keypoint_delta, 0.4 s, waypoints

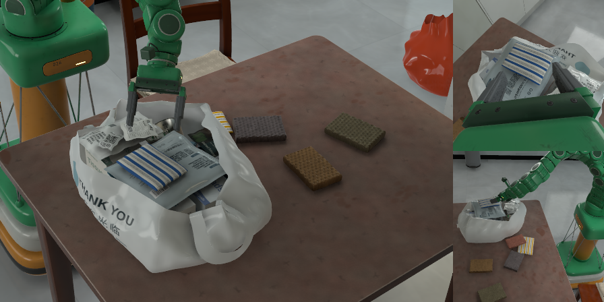R -131 1003 1329, -10 66 -75, -99 0 13, 94. Camera 1232, 2 63 78, 100 -3 0

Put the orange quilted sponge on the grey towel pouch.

R568470535523501514521502485
